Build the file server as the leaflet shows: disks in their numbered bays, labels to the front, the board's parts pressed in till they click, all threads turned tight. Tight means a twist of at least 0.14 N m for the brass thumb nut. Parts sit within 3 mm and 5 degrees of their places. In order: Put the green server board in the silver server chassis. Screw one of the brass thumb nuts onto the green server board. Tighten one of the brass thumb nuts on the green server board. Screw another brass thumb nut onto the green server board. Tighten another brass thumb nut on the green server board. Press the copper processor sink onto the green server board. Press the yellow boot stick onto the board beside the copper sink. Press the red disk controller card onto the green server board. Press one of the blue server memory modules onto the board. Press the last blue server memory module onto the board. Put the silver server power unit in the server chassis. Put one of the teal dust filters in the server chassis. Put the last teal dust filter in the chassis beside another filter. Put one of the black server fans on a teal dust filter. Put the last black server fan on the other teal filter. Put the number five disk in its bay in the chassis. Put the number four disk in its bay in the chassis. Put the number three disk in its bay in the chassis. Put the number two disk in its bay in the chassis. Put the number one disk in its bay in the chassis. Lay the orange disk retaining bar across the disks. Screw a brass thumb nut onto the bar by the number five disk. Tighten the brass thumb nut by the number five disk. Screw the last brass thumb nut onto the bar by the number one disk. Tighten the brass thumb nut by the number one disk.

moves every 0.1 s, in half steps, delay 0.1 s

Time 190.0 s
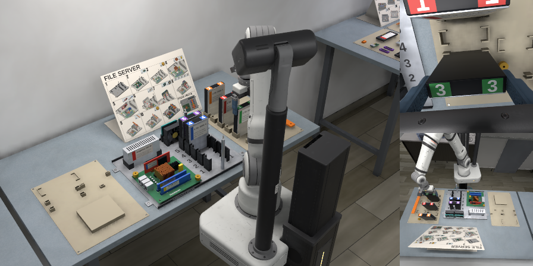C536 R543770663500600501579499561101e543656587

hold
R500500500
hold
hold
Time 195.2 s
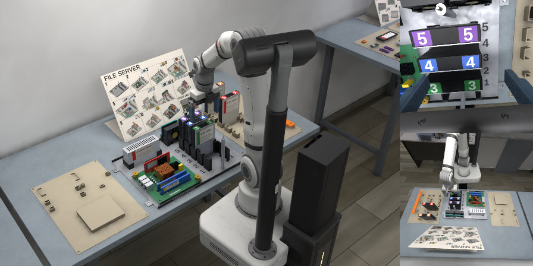C536 R500759638499600500579501561110e532649567

R519502611
R519500611
R520500609503500499500
R520502609
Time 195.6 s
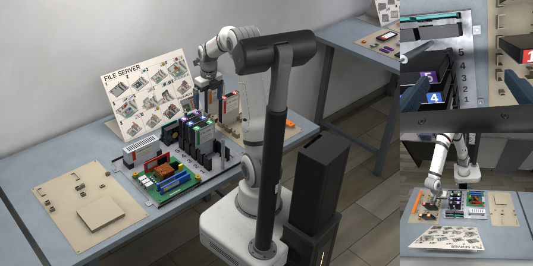C536 R504759661499600499579501562110e530656584

R518502609
R518500609
R518500607
R517500592
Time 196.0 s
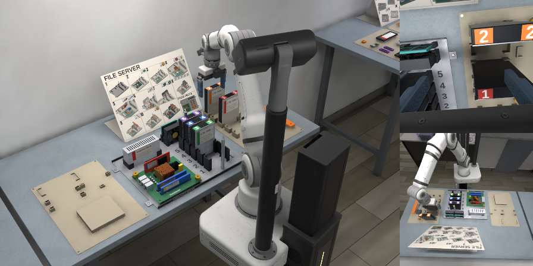C536 R509759685500600500579500562110e529667600

R512500573
R508500549
R506500527
R503500511
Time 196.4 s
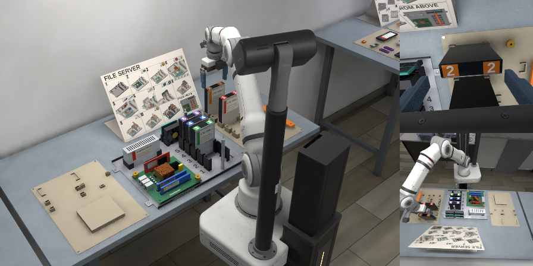C536 R512759701500600500579500561110e529678612

R501498504
hold
hold
R501514498
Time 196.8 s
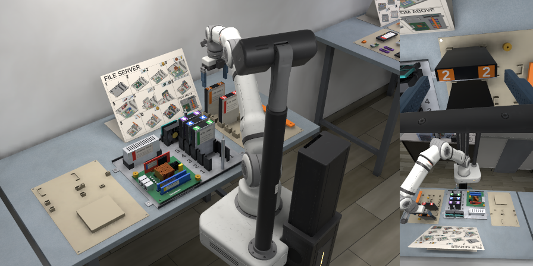C536 R512759703500600500579500561110e529679613

R501526498
R500536500
R500534500
R500530500
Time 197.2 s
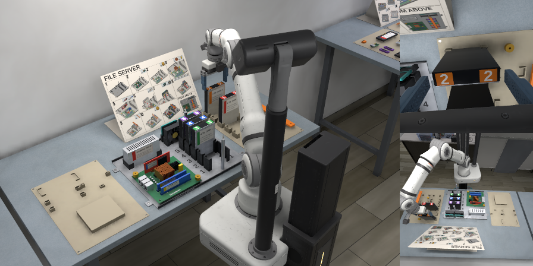C536 R512764703500600500579500561110e529680614

R500524500
R500516500
R500508500500500500460
R501502498500500500460
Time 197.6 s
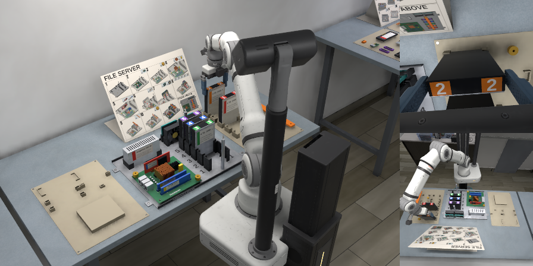C536 R512769703500600500579500561110e529681615

R500502500500500500460
R500500500500500500460
R500500500500500500490
R502500501502500501490
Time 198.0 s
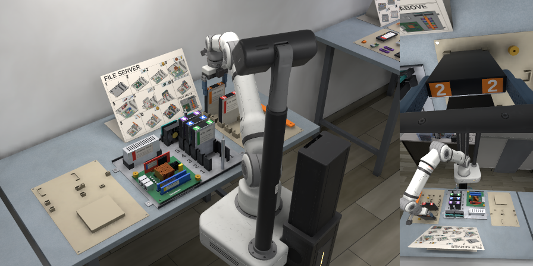C536 R512770703500600500579500561101e529682616

R502500501502500501490
hold
hold
R500500500
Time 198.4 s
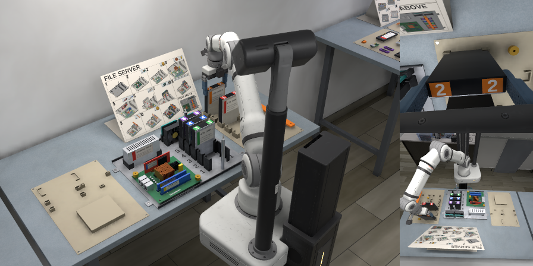C536 R512770702500600501579500561101e529681615

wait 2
R500478500
R501452498
R499422485
R498404466
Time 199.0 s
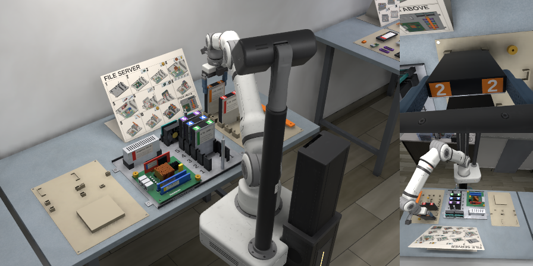C536 R512766702500600501579500561101e529680614

R496400448
R495406437
R494410433
R495414429
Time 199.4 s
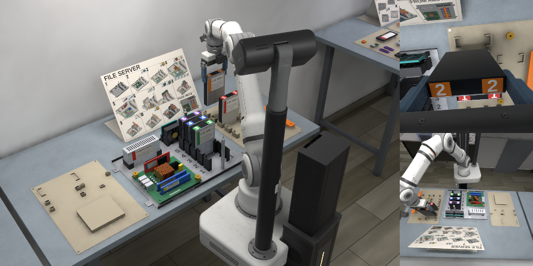C536 R511747693500600501579499561101e530668603

R494426420
R493442410
R492464399
R492482393
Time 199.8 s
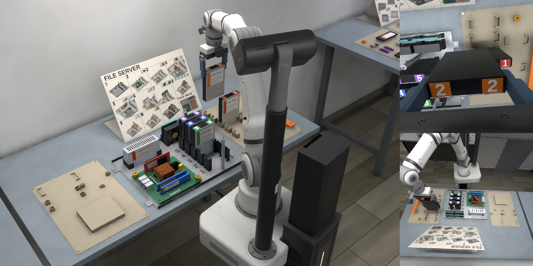C536 R510732676500600501579499561101e532656586

R491492390
R491494390498500499500
R491494390
R491496390
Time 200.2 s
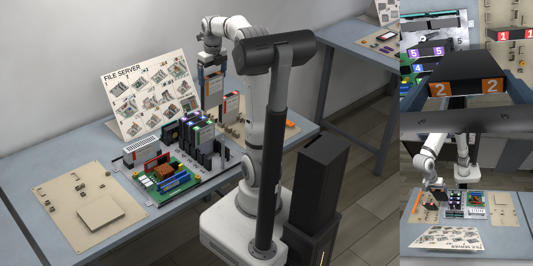C536 R507730653500600501579499561101e535648566

R492496393
R492498393
R493514403
R493536418
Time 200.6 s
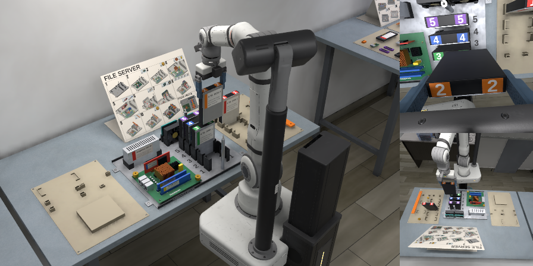C536 R505730629500600501579499561101e541644547

R496564453
R499582485
R500578500
R500560500
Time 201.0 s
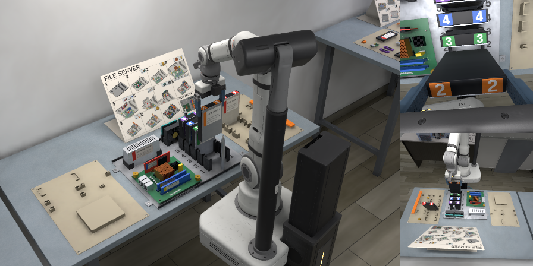C536 R504743618500600501579500561101e542644543

R501534498
R500516500
hold
R501498498
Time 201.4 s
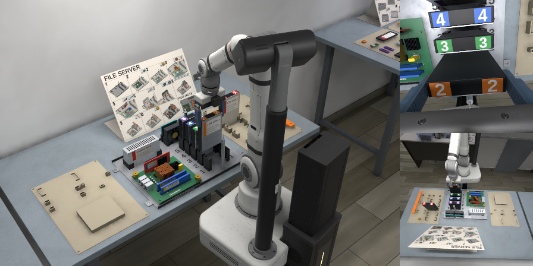C536 R504753618500600501579500562101e540644547

hold
hold
R500506500
R500516500
